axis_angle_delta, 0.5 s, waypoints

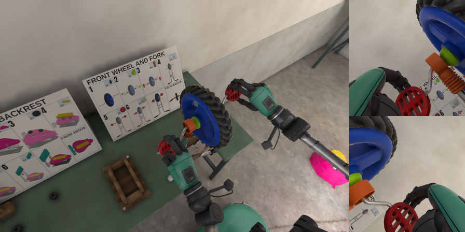R 538 -160 289, 88 -1 -47, 44 33 83, 60, tips 15 9 124, 24 83 125, 6 85 126, -10 43 56, -22 42 51. L 511 140 232, 87 0 -49, -48 9 -87, 61, tips 16 -7 124, 24 -82 125, 7 -84 125, -10 -43 56, -22 -42 50. Base. Camera 321 294 804, 42 -35 -84, -57 -82 5

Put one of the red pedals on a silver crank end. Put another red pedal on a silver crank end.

right position: -1.6 0.1 0.1; rotation: -0.01 -1.00 0.03 21.8; gripper: 4.5; thumb: 0.0 2.3 -0.3; index: -0.1 -1.2 -0.1; middle: 0.0 -1.2 -0.2; ring: 0.0 0.0 0.0; little: 0.1 -0.1 0.1
left position: 1.3 0.0 -0.6; rotation: -0.02 -1.00 0.01 22.5; gripper: 4.6; thumb: 0.1 -2.3 -0.2; index: -0.1 1.1 -0.1; middle: -0.1 1.1 -0.2; ring: 0.0 0.0 0.0; little: 0.1 0.1 0.0
